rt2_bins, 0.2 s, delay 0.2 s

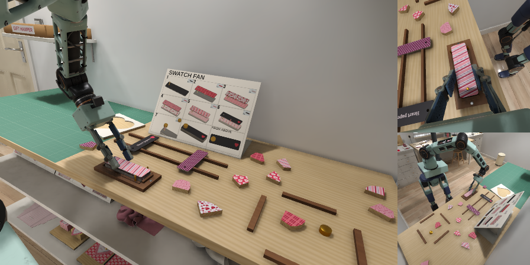R 427 268 49, 9 -62 -78, -99 -14 0, 44. Camera 70 -263 413, 76 52 -40, 59 -80 7

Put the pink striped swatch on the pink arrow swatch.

0 128 128 128 128 128 128 150
